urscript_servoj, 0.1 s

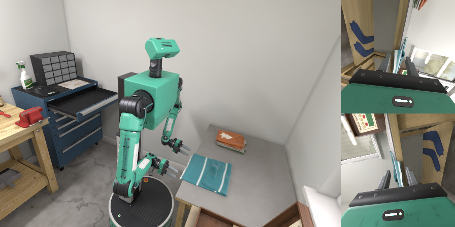R joints 10 26 -101 101 -74 -95 17, 284 -61 806, 99 0 -17, -17 0 -99, 44. L joints -11 44 -74 108 -86 -76 26, 284 205 806, 98 1 -17, 17 0 99, 44. Torso joints 766. Base. Camera 530 -927 1740, -32 83 -47, 91 41 10
servoj([0.1703, 0.4554, -1.7631, 1.7652, -1.2831, -1.6628, 0.3034]) # right
rq_move(153) # right
servoj([-0.1986, 0.7711, -1.2918, 1.8812, -1.5030, -1.3253, 0.4581]) # left
rq_move(154) # left
set_torso([0.766])
set_base([0.000, 0.000, 0.0000])

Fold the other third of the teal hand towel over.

servoj([0.1798, 0.4533, -1.7641, 1.7543, -1.2775, -1.6607, 0.3113]) # right
servoj([-0.1914, 0.7644, -1.2896, 1.8662, -1.5085, -1.3241, 0.4593]) # left
